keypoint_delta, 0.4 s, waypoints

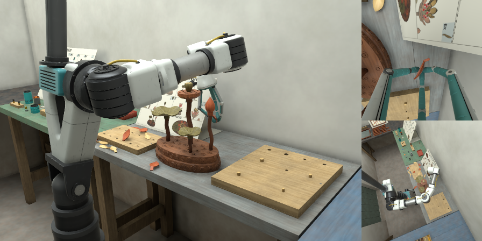R 139 430 1324, 27 96 -4, 94 -25 24, 3, tips 0 -13 198, 7 3 198, -2 2 198. Base. Camera 543, -1 31 95, 100 4 0

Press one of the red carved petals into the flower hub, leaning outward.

R594571472558481504546475488t500508498i490495496m510493496 B500500500
